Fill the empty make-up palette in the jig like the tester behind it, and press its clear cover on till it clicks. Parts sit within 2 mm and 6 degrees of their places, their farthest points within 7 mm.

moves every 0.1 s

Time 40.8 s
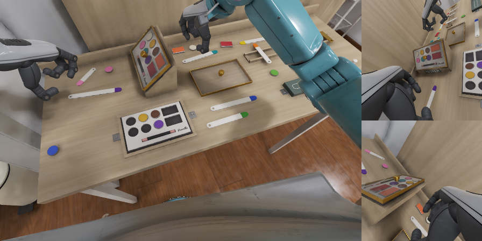C561 R512578357500600499446500584024t517519607i517574608m506544574e582567309 L436573316500600500459500409021t517478606i517428608m506457574e372539246

R531521540501513500500
R531522540500513500500
R531521540501513500500
R532521540501513500500
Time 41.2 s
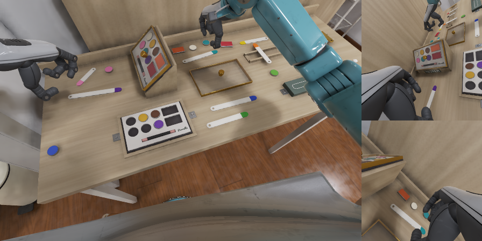C561 R527588376500600499465500594024t517519607i517574608m506544574e585567308 L436573316500600500459500409021t517478606i517428608m506457574e372539246

R532521540501513500500
R531521540501512499500
R530521539501512499500
R529521538501512500500
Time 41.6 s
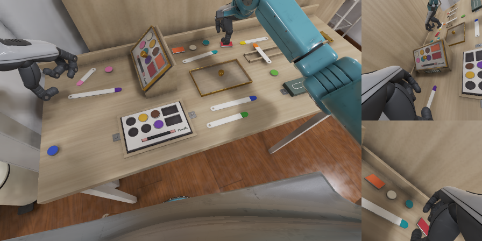C561 R541597393500600499482501598024t517519607i517574608m506544574e583566309 L436573316500600500459500409021t517478606i517428608m506457574e372539246

R527523535501512500500
R522523530501510500500
R514521520501506500500
R507517510501503500500
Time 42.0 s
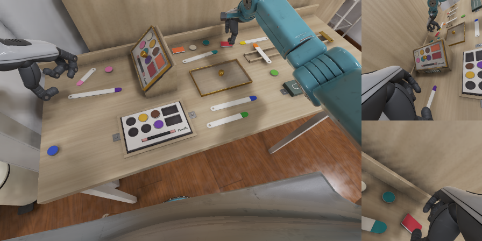C561 R550606405500600499496501600024t517519607i517574608m506544574e577563312 L436573316500600500459500409021t517478606i517428608m506457574e372539246

R502510504
hold
hold
R499500500
R499501500
